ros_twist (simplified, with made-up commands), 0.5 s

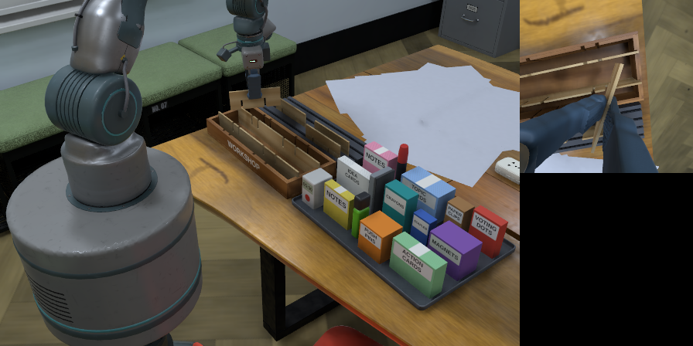R 533 22 876, 4 -1 -100, 75 66 3, 3. Base. Camera -513 -756 1556, 66 48 -58, 57 -82 -3

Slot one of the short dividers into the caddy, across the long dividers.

twist: {linear: {x: -0.043, y: 0.025, z: -0.006}, angular: {x: -0.03, y: -0.01, z: 0.67}}
gripper: {position: 0.000}
cmd_vel: {linear: {x: 0.000, y: 0.000}, angular: {z: 0.000}}
